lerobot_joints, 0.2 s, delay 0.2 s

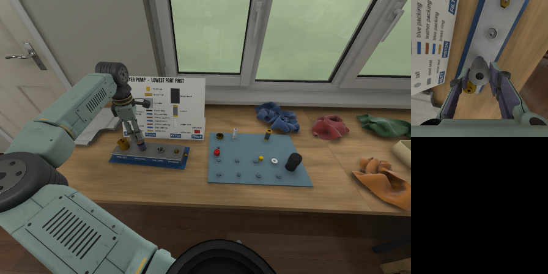R joints -83 100 86 78 81 96 66, 656 406 869, 0 0 -100, -88 -47 0, 41. Torso joints 586. Base. Camera 236 18 1320, 70 16 -69, 22 -98 0
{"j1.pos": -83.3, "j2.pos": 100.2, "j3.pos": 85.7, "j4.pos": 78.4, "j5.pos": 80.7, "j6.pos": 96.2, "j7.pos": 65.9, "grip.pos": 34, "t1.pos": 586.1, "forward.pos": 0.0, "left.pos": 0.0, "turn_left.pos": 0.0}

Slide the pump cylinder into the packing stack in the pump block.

{"j1.pos": -83.5, "j2.pos": 99.4, "j3.pos": 86.3, "j4.pos": 79.0, "j5.pos": 81.2, "j6.pos": 95.4, "j7.pos": 65.6, "grip.pos": 25, "t1.pos": 586.2, "forward.pos": 0.0, "left.pos": 0.0, "turn_left.pos": 0.0}
